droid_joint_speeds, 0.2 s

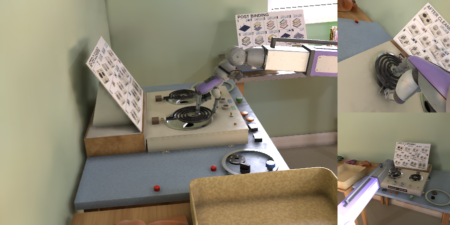R joints -8 99 135 7 -58 -10, 770 130 87, 7 2 -100, 96 28 7, 24, tips 15 17 122, 16 80 123, 7 32 70, -7 28 64, -17 31 56. Torso joints 469. Base. Camera 744 1480 662, 11 -91 -39, -99 -9 -8

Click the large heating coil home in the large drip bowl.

[0.02, 0.03, 0.034, 0.05, -0.15, 0.00, 0.90, 0.000, 0.000, 0.000, 0.000, 0.000, 0.000, 0.000, 0.000, 0.000, 0.000, 0.000, 0.000, 0.000, 0.000, 0.000, 0.000, 0.000, 0.000, 0.00]
